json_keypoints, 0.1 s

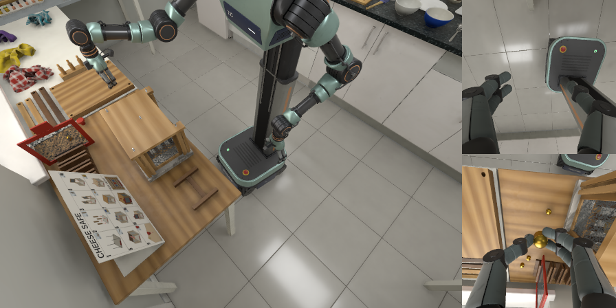R 641 -305 1030, 0 0 -100, -27 96 0, 13, tips 0 -16 145, 12 13 146, -12 16 146. L 115 289 731, 0 0 -100, 1 -100 0, 90, tips 0 54 145, 12 -53 147, -12 -53 147. Base. Camera 613 673 1734, -27 -43 -86, -83 55 -2
{"right": {"points": [640.9, -305.5, 1149.5, 645.5, -321.3, 1029.5, 636.4, -289.4, 1029.5], "thumb": [0.0, -15.6, 144.8], "index": [11.5, 13.3, 145.5], "middle": [-11.5, 16.0, 146.4]}, "left": {"points": [114.8, 289.4, 850.9, 114.9, 234.2, 731.0, 114.4, 343.9, 730.7], "thumb": [0.0, 54.1, 145.3], "index": [11.5, -52.6, 146.7], "middle": [-11.5, -52.9, 146.8]}, "base": [0.0, 0.0, 0.000]}

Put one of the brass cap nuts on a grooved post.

{"right": {"points": [648.9, -299.3, 1165.9, 654.3, -307.6, 1045.9, 644.1, -290.4, 1045.9], "thumb": [0.0, -6.3, 141.4], "index": [11.5, 8.4, 143.6], "middle": [-11.5, 6.6, 143.1]}, "left": {"points": [114.9, 289.3, 850.9, 115.0, 233.9, 731.0, 114.4, 344.0, 730.7], "thumb": [0.0, 54.1, 146.1], "index": [11.5, -52.2, 146.5], "middle": [-11.5, -53.2, 146.8]}, "base": [0.0, -0.1, 0.000]}
